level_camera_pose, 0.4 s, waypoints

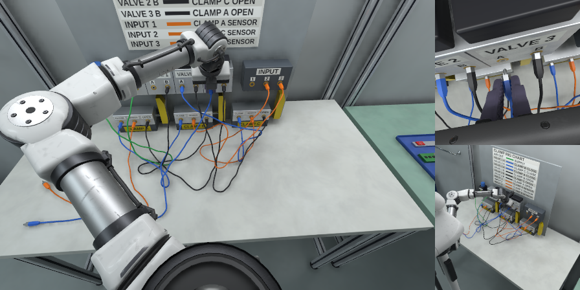R -23 375 599, -3 87 49, 100 0 7, 13. Base. Head -4 48. Camera 602, 0 74 67, 100 0 0
R494594400497587549600500507013 B500500500 E500500

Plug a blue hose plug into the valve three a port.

R494594401497587549600500507000 E497497
